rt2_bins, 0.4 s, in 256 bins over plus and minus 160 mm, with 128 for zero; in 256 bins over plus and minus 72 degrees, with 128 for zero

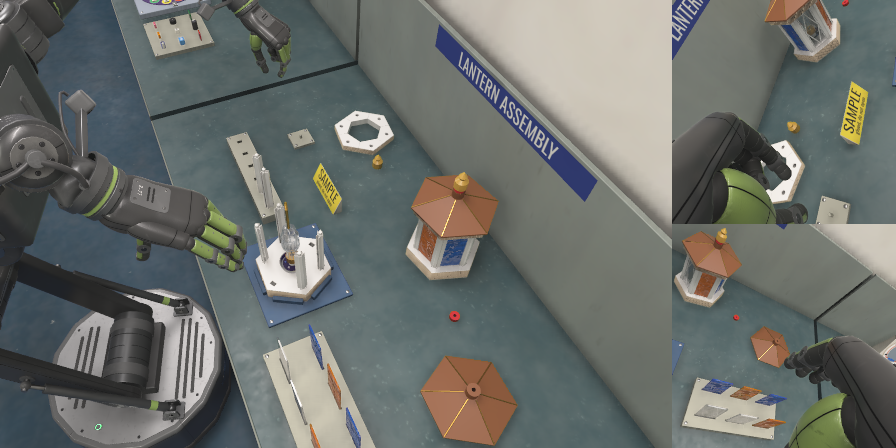R 399 -284 1201, 0 0 -100, 100 0 0, 96, tips 15 -12 123, 21 106 124, 4 106 125, -13 107 122, -28 104 102. L 499 339 1011, 0 0 -100, -87 50 0, 12, tips 15 -27 125, 15 -66 125, 6 -43 74, -10 -40 66, -22 -39 59. Base. Camera 547 -664 1731, 6 60 -80, 100 -10 0

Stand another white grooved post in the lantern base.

0 121 133 132 124 126 139 0 128 128 128 128 128 128 128 128 128 128 128 128 128 128 128 128 128 128 128 128 128 223 128 128 128 128 128 128 128 128 128 128 128 128 128 128 128 128 128 128
